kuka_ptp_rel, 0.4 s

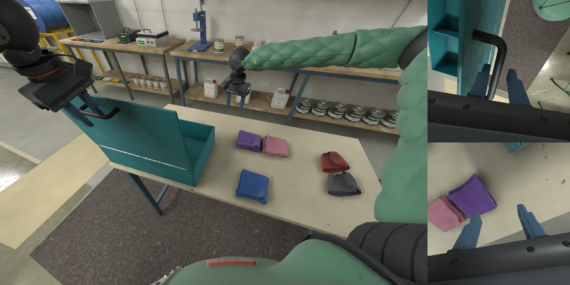R joints 109 50 -113 109 -81 79 -80, 737 -250 220, -1 0 -100, 70 72 -1, 60. L joints 105 64 -81 137 104 -93 -45, 521 233 385, 14 -8 -99, -86 48 -16, 29. Torso joints 686. Base. Head -12 46. Camera 135 -16 628, 68 -14 -72, -21 -98 0

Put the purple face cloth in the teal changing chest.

R: PTP_REL {A1 -1.02, A2 1.96, A3 -1.03, A4 -1.59, A5 0.76, A6 0.78, A7 8.77}
R: GRIP(54.2)
